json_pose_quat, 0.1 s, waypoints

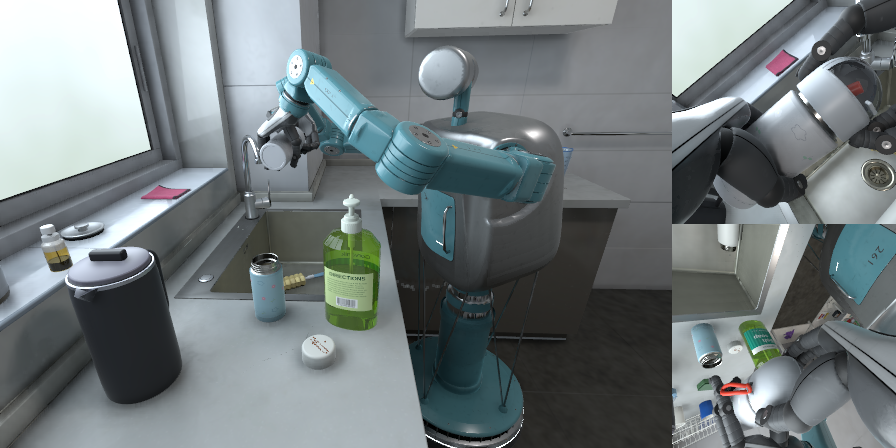R 547 -43 558, 48 85 -21, -74 26 -62, 54, tips 15 12 124, 22 81 125, 4 81 125. L 578 24 515, -15 -13 -98, -91 41 8, 37, tips 16 -22 122, 21 -92 128, 4 -57 124. Base. Camera 624 828 695, -19 -90 -39, -98 22 -1
{"right": {"position": [0.547, -0.043, 0.558], "rotation": [0.617, -0.595, 0.502, 0.118], "gripper": 0.054, "thumb": [0.015, 0.012, 0.124], "index": [0.022, 0.081, 0.125], "middle": [0.004, 0.081, 0.125]}, "left": {"position": [0.578, 0.024, 0.515], "rotation": [0.099, 0.541, -0.835, 0.014], "gripper": 0.037, "thumb": [0.016, -0.022, 0.122], "index": [0.021, -0.092, 0.128], "middle": [0.004, -0.057, 0.124]}, "base": [0.000, 0.000, 0.000]}

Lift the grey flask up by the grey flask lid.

{"right": {"position": [0.546, -0.046, 0.559], "rotation": [0.637, -0.680, 0.362, -0.033], "gripper": 0.038, "thumb": [0.018, 0.053, 0.112], "index": [0.020, 0.053, 0.119], "middle": [0.005, 0.066, 0.123]}, "left": {"position": [0.576, 0.026, 0.515], "rotation": [0.112, 0.540, -0.834, -0.009], "gripper": 0.021, "thumb": [0.016, -0.051, 0.114], "index": [0.020, -0.078, 0.129], "middle": [0.005, -0.050, 0.121]}}
